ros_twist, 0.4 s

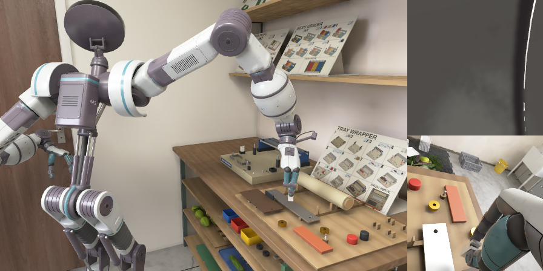R 12 -833 933, 0 0 -100, -100 2 0, 4, tips 21 40 153, 24 73 155, 9 56 79. L 154 340 844, -37 -28 -89, -25 95 -19, 93, tips 21 -1 153, 30 -115 154, 6 -115 154. Base. Camera -1045 -810 1397, 93 27 -24, 28 -96 -2

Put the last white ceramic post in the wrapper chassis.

right_twist: {linear: {x: 0.141, y: 0.026, z: 0.034}, angular: {x: -0.01, y: 0.00, z: 0.86}}
right_gripper: {position: 0.000}
right_thumb: {thumb_x: 0.000, thumb_y: 0.000, thumb_z: 0.000}
right_index: {index_x: 0.000, index_y: 0.000, index_z: 0.000}
right_middle: {middle_x: 0.000, middle_y: 0.000, middle_z: 0.000}
left_twist: {linear: {x: 0.000, y: 0.000, z: 0.000}, angular: {x: 0.00, y: 0.00, z: 0.00}}
left_gripper: {position: 0.093}
left_thumb: {thumb_x: 0.000, thumb_y: 0.000, thumb_z: 0.000}
left_index: {index_x: 0.000, index_y: 0.000, index_z: 0.000}
left_middle: {middle_x: 0.000, middle_y: 0.000, middle_z: 0.000}
cmd_vel: {linear: {x: 0.000, y: 0.000}, angular: {z: 0.000}}
